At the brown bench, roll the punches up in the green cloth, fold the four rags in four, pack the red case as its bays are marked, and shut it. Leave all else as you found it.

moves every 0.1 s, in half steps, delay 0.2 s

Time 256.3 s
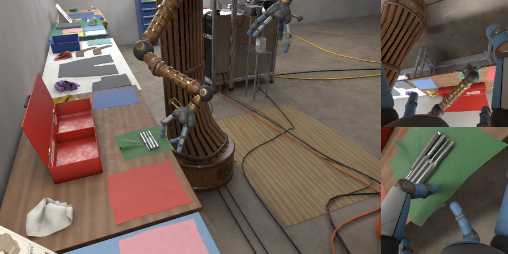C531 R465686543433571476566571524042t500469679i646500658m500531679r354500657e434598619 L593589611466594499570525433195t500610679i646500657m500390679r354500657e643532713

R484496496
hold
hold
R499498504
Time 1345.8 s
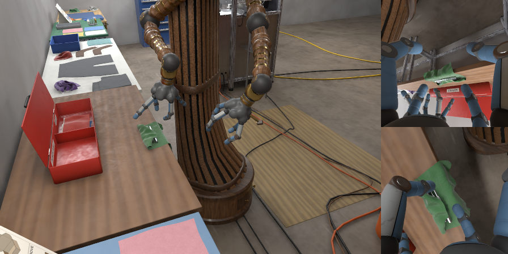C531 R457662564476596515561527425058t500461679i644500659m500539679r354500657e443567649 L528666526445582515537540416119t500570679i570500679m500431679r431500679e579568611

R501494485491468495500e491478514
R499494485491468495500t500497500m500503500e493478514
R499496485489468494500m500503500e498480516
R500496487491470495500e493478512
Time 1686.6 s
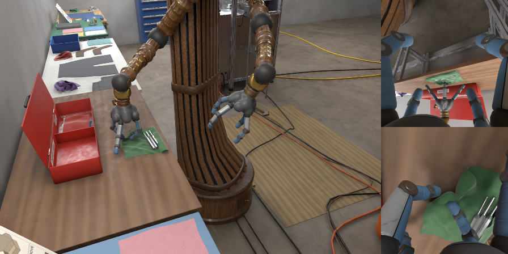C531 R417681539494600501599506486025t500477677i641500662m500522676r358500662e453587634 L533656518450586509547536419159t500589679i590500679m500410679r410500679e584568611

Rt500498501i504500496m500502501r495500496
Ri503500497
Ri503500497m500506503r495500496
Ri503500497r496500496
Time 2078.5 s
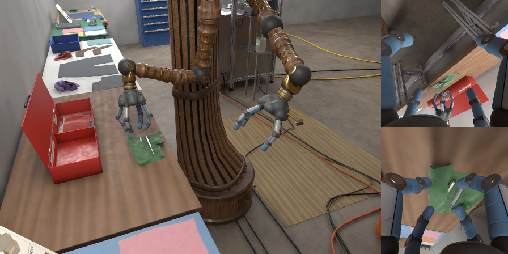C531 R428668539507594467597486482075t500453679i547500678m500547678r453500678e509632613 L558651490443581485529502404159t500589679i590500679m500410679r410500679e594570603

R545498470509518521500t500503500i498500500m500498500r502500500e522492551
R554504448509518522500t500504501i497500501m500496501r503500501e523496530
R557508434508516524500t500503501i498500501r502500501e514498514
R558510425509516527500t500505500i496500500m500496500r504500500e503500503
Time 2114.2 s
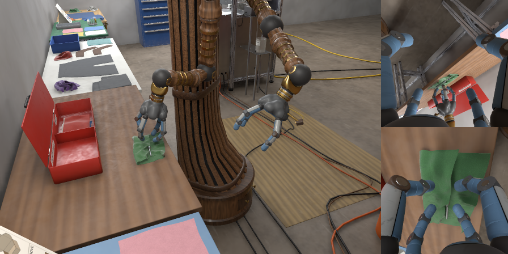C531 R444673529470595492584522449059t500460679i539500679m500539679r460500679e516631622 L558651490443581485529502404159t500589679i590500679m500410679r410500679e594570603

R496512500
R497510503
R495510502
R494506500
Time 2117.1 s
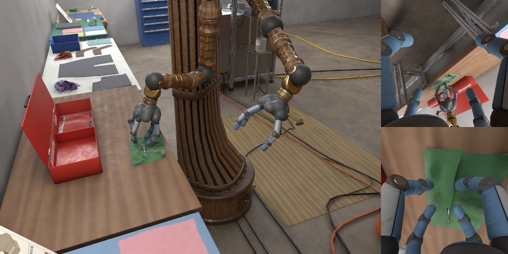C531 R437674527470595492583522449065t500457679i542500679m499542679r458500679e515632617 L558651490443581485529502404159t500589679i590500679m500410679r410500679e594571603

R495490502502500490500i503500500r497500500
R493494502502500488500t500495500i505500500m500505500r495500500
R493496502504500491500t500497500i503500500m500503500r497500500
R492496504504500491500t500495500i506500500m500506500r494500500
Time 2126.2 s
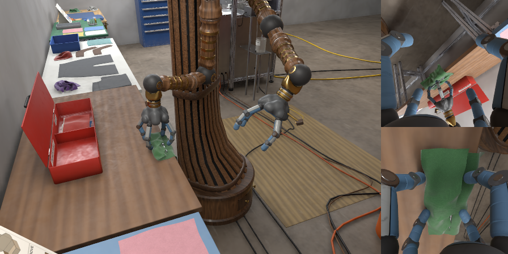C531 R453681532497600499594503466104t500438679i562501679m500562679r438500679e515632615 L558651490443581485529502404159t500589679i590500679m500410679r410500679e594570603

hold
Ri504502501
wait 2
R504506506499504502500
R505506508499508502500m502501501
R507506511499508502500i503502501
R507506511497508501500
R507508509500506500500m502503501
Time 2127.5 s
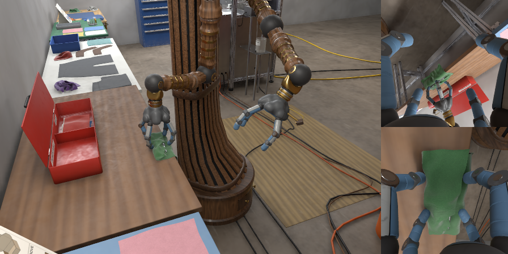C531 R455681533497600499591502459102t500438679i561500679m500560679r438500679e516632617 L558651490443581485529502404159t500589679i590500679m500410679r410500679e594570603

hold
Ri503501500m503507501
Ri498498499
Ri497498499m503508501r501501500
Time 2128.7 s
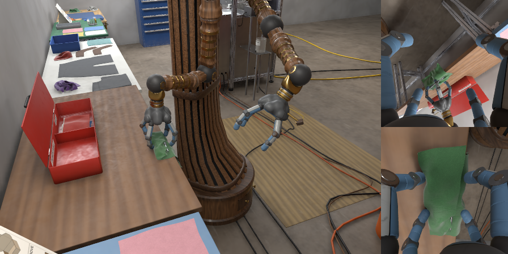C531 R456682534496600498591503458108t500438679i563501679m502566679r438499679e517631620 L558651490443581485529502404159t500589679i590500679m500410679r410500679e594570603

Ri495499500m499495500r505500500
hold
Rt500501501m500499501
Ri498499500r501500500
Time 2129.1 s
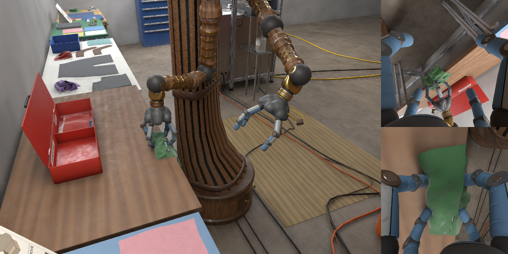C531 R456682534496600498591503458094t500445678i557501678m500558678r446500678e516631620 L558651490443581485529502404159t500589679i590500679m500410679r410500679e594570603

hold
hold
Rm499499500
Rm499500500
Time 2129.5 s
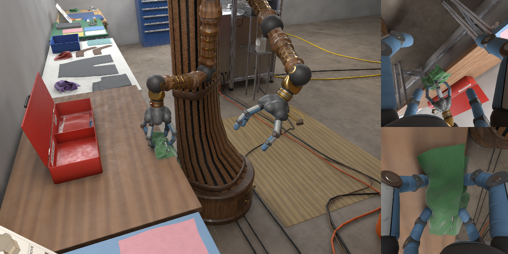C531 R456682534496600498591503458093t500445679i557501678m501558679r446500678e516631619 L558651490443581485529502404159t500589679i590500679m500410679r410500679e594570603

Rr500500501
hold
hold
Ri498499500
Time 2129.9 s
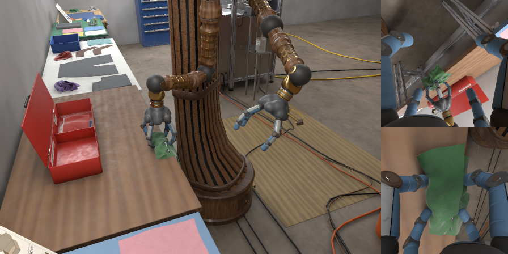C531 R456682534496600499591503458093t500446679i557501678m501559678r446500678e516631619 L558651490443581485529502404159t500589679i590500679m500410679r410500679e594570603

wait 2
R497496503
R499492504
R499488502
R499486502
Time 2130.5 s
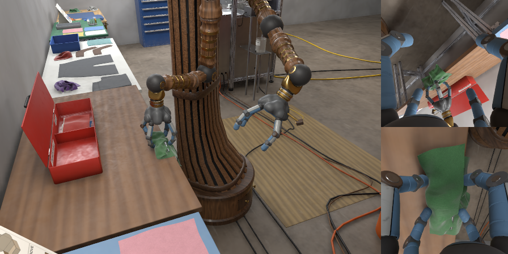C531 R456682534496600498591503458093t500446679i557501678m500559679r445500679e516631619 L558651490443581485529502404159t500589679i590500679m500410679r410500679e594570603

R499482502t500498500i501500500m500501500r498500500
R499476504t500497500i502500500m500500501r497500500
R499472502t500491500i508500500m500505500r491500500
R503472503t500497500i503500500m500501500r496500500
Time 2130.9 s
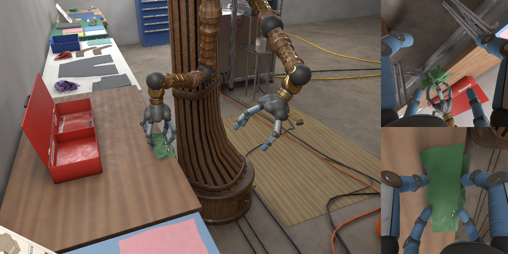C531 R456678534496600498591503458094t500445679i556500678m500559679r445500679e516631619 L558651490443581485529502404159t500589679i590500679m500410679r410500679e594570603

R523466507496500509500t500493500i507500500m500505500r493500500
R547458511492500521500t500497500i503500500m500502500r497500500e512486564
R559456514491500524500t500492500i508500500m500508500r492500500e521480574
R557460513489500524500t500498500i503500500m500503500r497500500e527480564
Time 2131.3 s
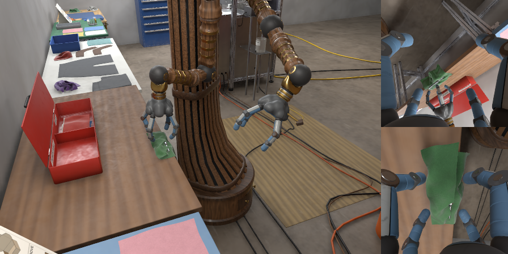C531 R459671534490599497591507458105t500437679i562500678m500562679r438500679e516631621 L558651490443581485529503404159t500589679i590500679m500410679r410500679e594570603

R541482509491500518500t500494500i507500500m500507500r493500500e526484546
R524504505495500513500t500498500i503500500m500503500r497500500e520488531
R516514502496500511500t500492500i508500500m500508500r492500500e518488526
R516516504496500511500t500498500i502500500m500502500r498500500e520488527
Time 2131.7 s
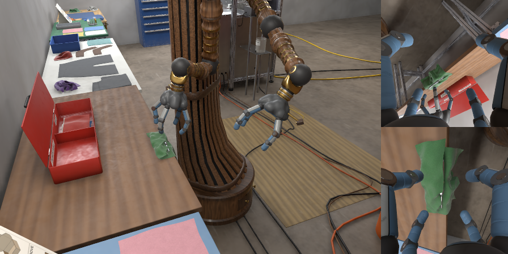C531 R469665536474596490588519457117t500432679i568500678m500568679r432500679e522627636 L558651490443581485529502404159t500589679i590500679m500410679r410500679e594571603

R518514504496500511500t500493500i507500500m500507500r493500500e520488527
R519512505495500513500t500498500i503500500m500503500r497500500e518486526
R518512504493500512500t500493500i508500500m500508500r492500500e512486526
R518512504494500511500t500498500i502500500m500502500r498500500e507488526
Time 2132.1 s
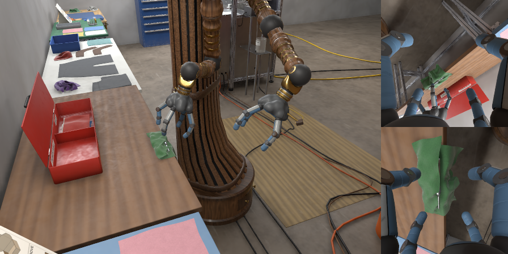C531 R473669536466593488586526456129t500425679i574500679m500574679r426500679e526624642 L558651490443581485529502404159t500589679i590500679m500410679r410500679e593570603

R516512504496500511500t500493500i507500500m500507500r493500500e511488523
R518514504495500513500t500497500i502500500m500502500r497500500e516488519
R518514504495500513500t500493500i507500500m500507500r492500500e521488518
R518514504496500511500t500498500i502500500m500502500r498500500e522490517
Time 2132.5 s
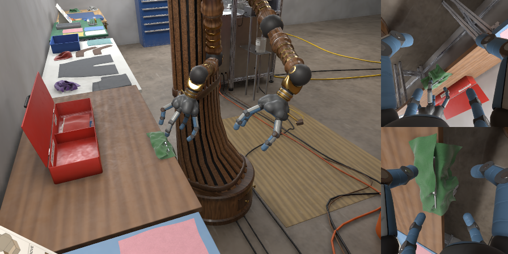C531 R476671536457589485583532455141t500420679i580500679m500580679r420500679e529621648 L558651490443581485529502404159t500589679i590500679m500410679r410500679e593570603

R518512504494500511500t500494500i507500500m500507500r494500500e515488516
R518512504493498512500t500499500i502500500m500502500r499500500e506490517
R513516505494498517500t500494500i506500500m500506500r494500500e506488519
R507520505492500521500t500499500i501500500m500501500r499500500e518488515
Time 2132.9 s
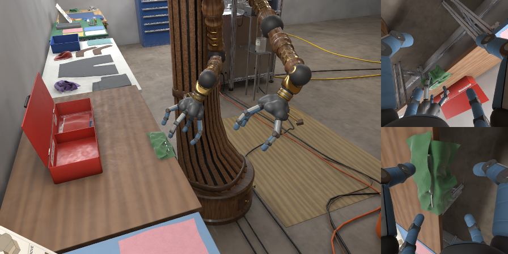C531 R480674536450585482580537454149t500415679i584500679m500584679r416500679e533618652 L558651490443581485529502404159t500589679i590500679m500410679r410500679e593570603

R504520506492500521500t500494500i506500500m500506500r494500500e521488512
R507520505492500521500t500499500i502500500m500502500r498500500
R507520503490500522500t500494500i507500500m500507500r493500500
R505522504490500522500t500499500i502500500m500502500r498500500
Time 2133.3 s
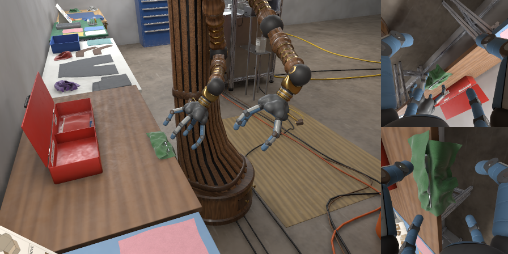C531 R482678537437575477574547452160t500410679i590500679m500590679r410500679e536615656 L558651490443581485529502404159t500589679i590500679m500410679r410500679e593570603

R504522506492500521500t500494500i506500500m500506500r494500500
R504520506492498521500t500493500i507500500m500507500r493500500
R501520503492498521500
R496520500492500521500m500503499r497500499
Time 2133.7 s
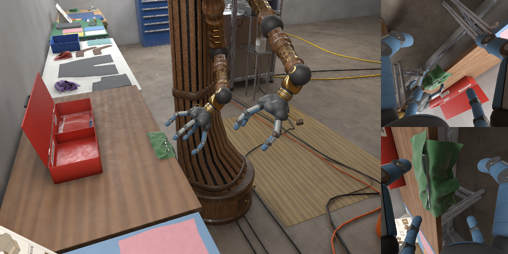C531 R483683537426562473565556448170t500405679i595500679m500595680r405500680e536614657 L558651490443581485529502404159t500589679i590500679m500410679r410500679e593570603

R494520500493500519500
R494522500493500519500
R492522499493500519500
R492520499493500519500
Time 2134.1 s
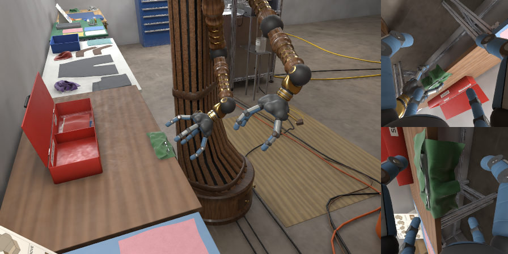C531 R482687537418548470556562446180t500400679i600500679m500599679r401500679e535615656 L558651490443581485529502404159t500589679i590500679m500410679r410500679e593570603

R493520502493500519500e496514477
R491520501491500518500e497516473
R484514498494500515500
R479508494496500509500
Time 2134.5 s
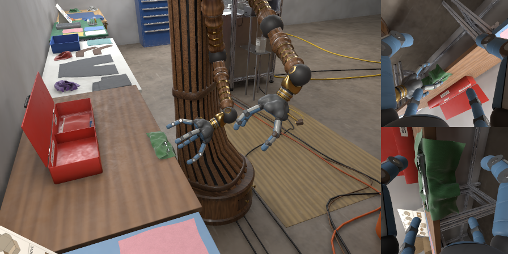C531 R480691536412534468547567442180t500400679i600500679m500599679r401500679e534618651 L558651490443581485529502404159t500589679i590500679m500410679r410500679e593570603

R475506493497500507500
R474506495497500507500
R475504493497500507500
R477504493497500507500
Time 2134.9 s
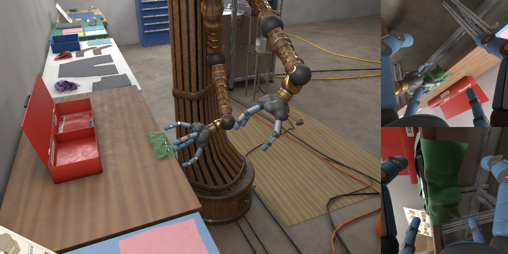C531 R475693534409525467541568440180t500400679i600500679m500599679r401500679e532621647 L558651490443581485529502404159t500589679i590500679m500410679r410500679e594570603

R486502497
R496498500499500502500
hold
hold
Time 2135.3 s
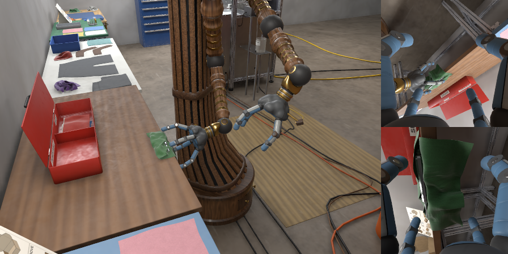C531 R471694533408521466538569439180t500400679i600500679m500599679r401500679e530623644 L558651490443581485529502404159t500589679i590500679m500410679r410500679e594570603

R490498498
R481498495
R477496493
R476496495
R478496496
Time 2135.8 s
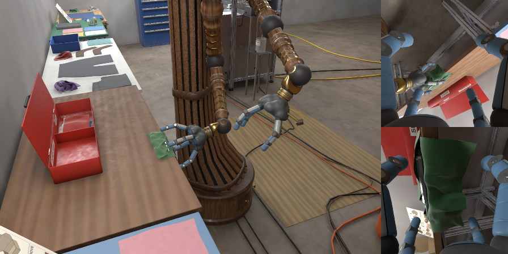C531 R469694532408521466538569439180t500400679i600500679m500599679r401500679e530623644 L558651490443581485529502404159t500589679i590500679m500410679r410500679e594570603

R479496494
R477496493
R479494494
R485486499e506500500
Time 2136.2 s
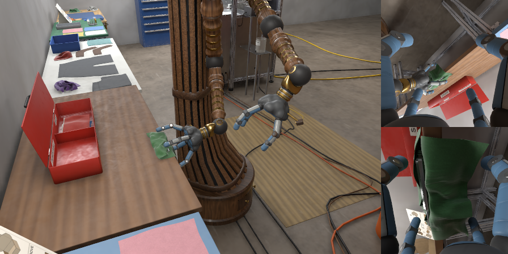C531 R464693530408521466538569439180t500400679i600500679m500599679r401500679e529623643 L558651490443581485529502404159t500589679i590500679m500410679r410500679e594570603

R495478502
R500474504
R501472503
R499472502
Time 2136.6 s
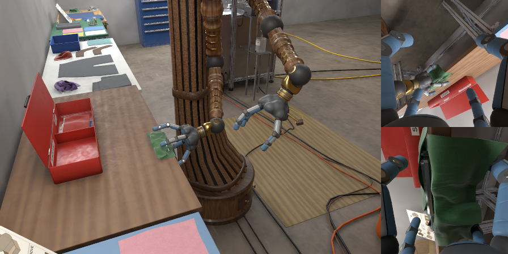C531 R461691529408521466538569439180t500400679i600500679m500599679r401500679e530623643 L558651490443581485529502404159t500589679i590500679m500410679r410500679e594570603

R499472502
R499472502
R501474503
R509478505
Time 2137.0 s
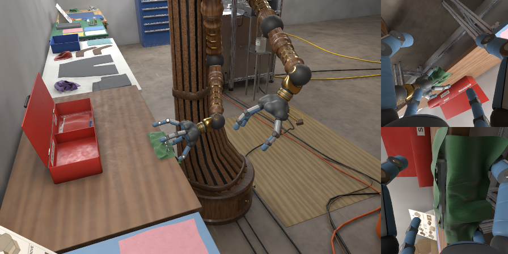C531 R462685529408521466538569439180t500400679i600500679m500599679r401500679e530622646 L558651490443581485529502404159t500589679i590500679m500410679r410500679e594570603

R518482509
R518486509
R516492508
R514494507
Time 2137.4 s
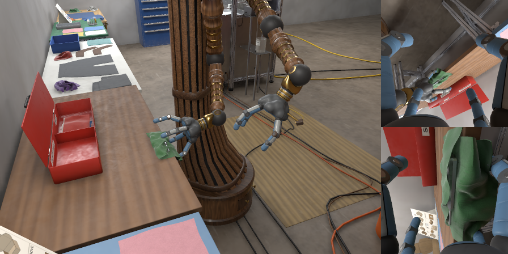C531 R464680530408521466538569439180t500400679i600500679m500599679r401500679e530620648 L558651490443581485529502404159t500589679i590500679m500410679r410500679e594570603

R512492507e510496502
R506486507
R502480505
R501478503
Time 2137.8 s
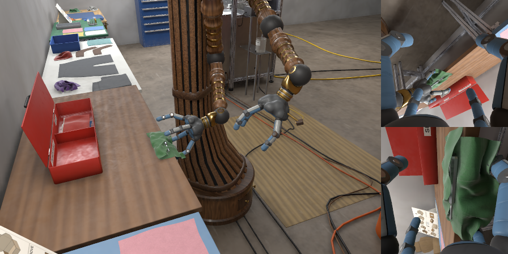C531 R467679531408521466538569439180t500400679i600500679m500599679r401500679e531619650 L558651490443581485529502404159t500589679i590500679m500410679r410500679e593570603

R499478502
R499476502
R501478503
R501486503
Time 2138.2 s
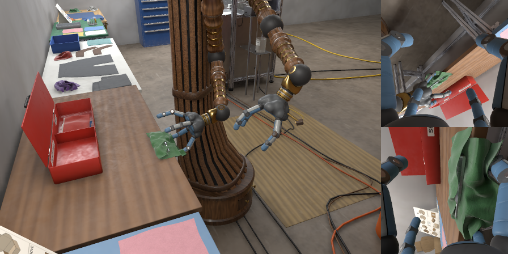C531 R468674532408521466538569439180t500400679i600500679m500599679r401500679e532618651 L558651490443581485529502404159t500589679i590500679m500410679r410500679e593570603

hold
hold
hold
hold
R502490505
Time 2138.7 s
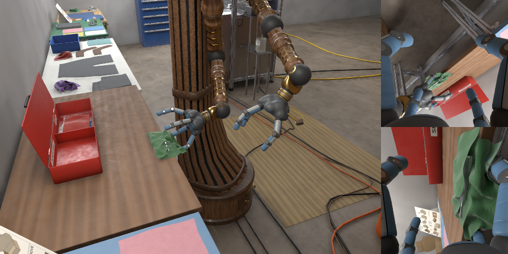C531 R468671532408521466538569439180t500400679i600500679m500599679r401500679e532618652 L558651490443581485529502404159t500589679i590500679m500410679r410500679e593570603

R504480506
R507476505e517496506
R507474505e526494505
R503474503e518494504
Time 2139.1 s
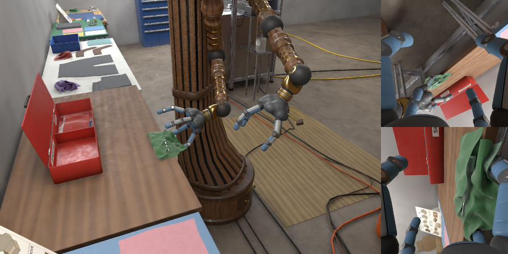C531 R469669532408521466538569439180t500400679i600500679m500599679r401500679e532617653 L558651490443581485529502404159t500589679i590500679m500410679r410500679e593570603

R499474502499500497500
R495474502
R495474502501500498500
R492474499
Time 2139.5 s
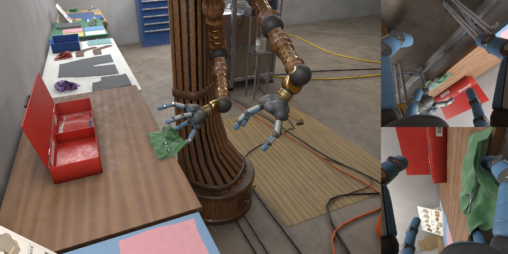C531 R469664532408522466539569439180t500400679i600500679m500599679r401500679e536616655 L558651490443581485529502404159t500589679i590500679m500410679r410500679e593570603

R488476498501500498500
R486476497
R488478498501500498500
R491486501
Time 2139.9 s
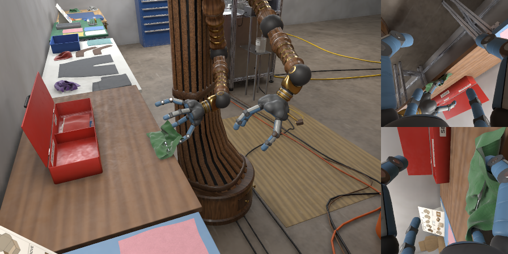C531 R467658531409523466540569439180t500400679i600500679m500599679r401500679e536615656 L558651490443581485529502404159t500589679i590500679m500410679r410500679e593570603

hold
hold
hold
hold
R492496499t500499500i502500500m500502500r498500500
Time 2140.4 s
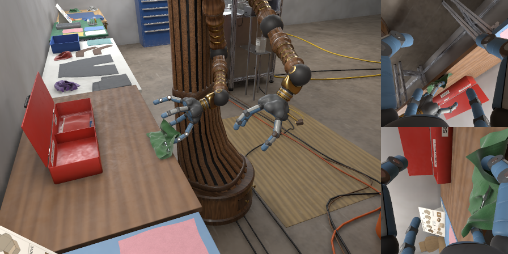C531 R466656531409524466540569440180t500400679i600500679m500599679r401500679e536615656 L558651490443581485529502404159t500589679i590500679m500410679r410500679e593570603

R482492496501500498500
R481490495t500497500i503500500m500503500r497500500
R481490495499500497500t500498500i501500500
R478494496500500496500t500497500i502500500m500503500r497500500e506506489
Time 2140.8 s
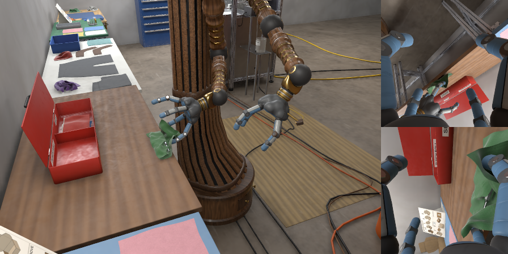C531 R464655530409525467541569440183t500399679i602500679m500601679r399500679e536615655 L558651490443581485529502404159t500589679i590500679m500410679r410500679e593570603

R476496495502500494500
R475498493503500493500t500497500i503500500m500503500r497500500
R475498493503500493500t500499500m500501500r499500500
R474502495503500493500t500497500i503500500m500503500r497500500
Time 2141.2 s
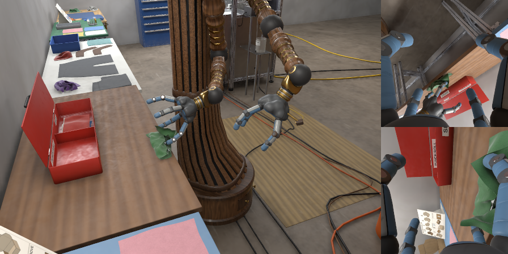C531 R459655528410528467543568440190t500395679i604500679m500605678r395500679e536616654 L558651490443581485529502404159t500589679i590500679m500410679r410500679e593570603

R476504495502500494500t500499500m500501500r499500500
R477504493500500494500t500497500i503500500m500503500r497500500
R479504494500500494500
R486502497501500496500t500498500
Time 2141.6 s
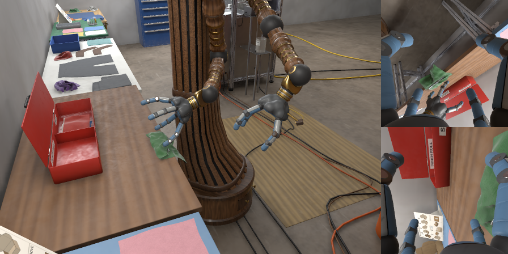C531 R454656527411533468546567442195t500393679i608500679m500608678r392500678e536618651 L558651490443581485529502404159t500589679i590500679m500410679r410500679e593570603

hold
hold
hold
hold
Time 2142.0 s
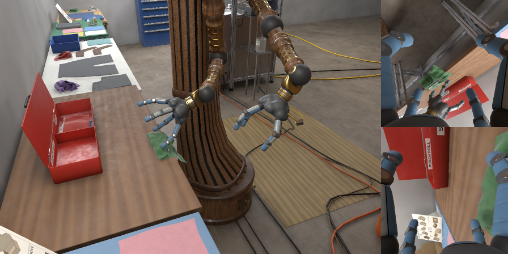C531 R451656525412535468548566442195t500390679i610500679m500610678r390500678e535619649 L558651490443581485529502404159t500589679i590500679m500410679r410500679e594570603

hold
hold
hold
hold
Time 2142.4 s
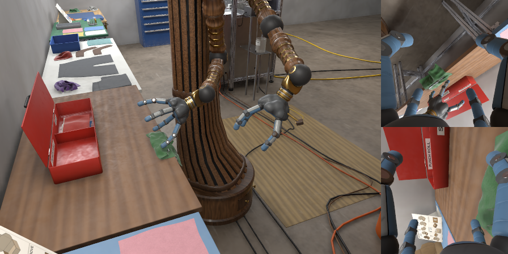C531 R452656526412535468548566442195t500390679i610500679m500610678r390500678e535619650 L558651490443581485529502404159t500589679i590500679m500410679r410500679e594570603

hold
hold
hold
hold
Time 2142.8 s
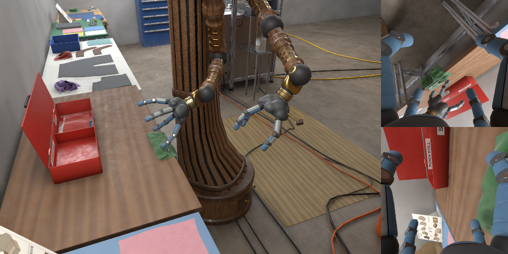C531 R451656526412535468548566442195t500390679i610500679m500610678r390500678e535619650 L558651490443581485529502404159t500589679i590500679m500410679r410500679e594570603

hold
hold
hold
hold
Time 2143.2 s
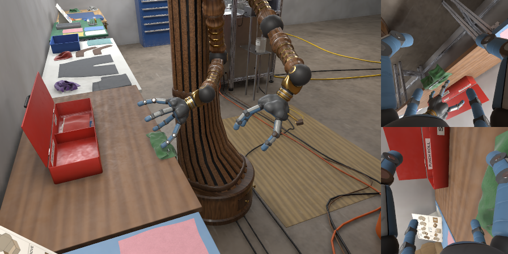C531 R451656526412535468548566442195t500390679i610500679m500610678r390500678e535619650 L558651490443581485529502404159t500589679i590500679m500410679r410500679e594570603

R517500513t500502501i499500501m500498501r502500501
R537502522499500504500t500505502i493500503m500492503r508500503
R544502525t500503500i498500500m500497500r503500500e513484522
R545502523499500504500t500501500i498500500m500498501r502500501e515486518
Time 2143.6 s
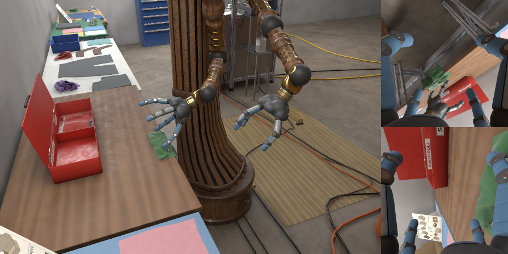C531 R454656527412535468548566442195t500391679i609500679m500609679r391500679e535618650 L558651490443581485529502404159t500589679i590500679m500410679r410500679e594570603

R543502522498500506500t500504501i493500502m500493502r507500502
R541504522498500506500t500502499i498500499m500497499r503500499
R542514520498500506500t500503499i499500499m500499499r501500499
R542528518498500506500t500502499i501500498m500500498r499500498
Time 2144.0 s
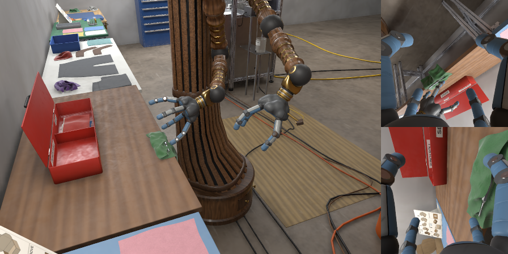C531 R464657531411531467545567441187t500396680i603500681m500602681r398500681e538615656 L558651490443581485529502404159t500589679i590500679m500410679r410500679e593570603

R542532518498500506500t500503500i498500499m500499499r501500499
R542534518498500506500t500504499i497500499m500496499r503500499
R542534518498500506500t500504500i496500500r503500500e507500498
R541534517498500506500t500502501i497500501m500496501r504500501
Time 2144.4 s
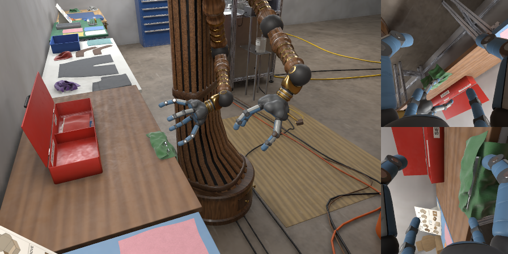C531 R473663535410527467542568440181t500399679i601500679m500600679r400500679e538613658 L558651490443581485529502404159t500589679i590500679m500410679r410500679e593570603

R527542514t500506501i490500502m500490502r511500502
R511550506499500502500t500502500i496500500m500497500r504500500
R503554503499500502500t500502499i498500499m500499499
R505556504499500502500t500501499i499500499m500500499r500500499
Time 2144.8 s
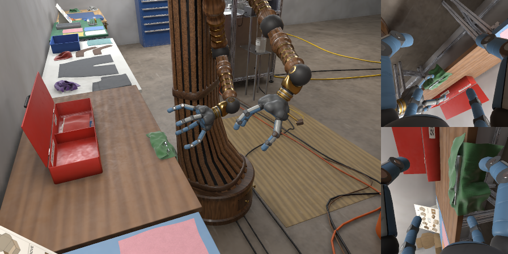C531 R481671538409523466540569439168t500405680i594500680m500592680r407500680e538613658 L558651490443581485529502404159t500589679i590500679m500410679r410500679e593570603

R505556504499500502500t500503499i498500499e499516474
R502552505499500502500t500501500i497500500m500496500r503500500e502516473
R489544500t500506501i490500501m500489501r510500501e496516475
R475534493t500501500i499500500m500499500r500501500e493514478
